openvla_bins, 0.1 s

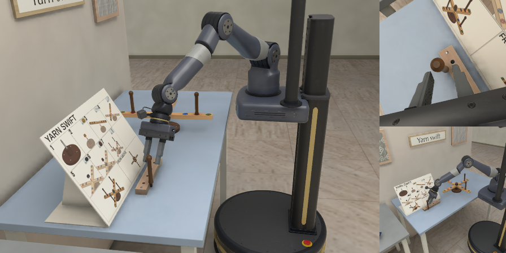R -125 110 1212, -18 98 -9, -91 -14 39, 34. Base. Camera 670, -4 -92 -39

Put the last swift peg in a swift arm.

127 133 128 128 128 128 78 128 128 128
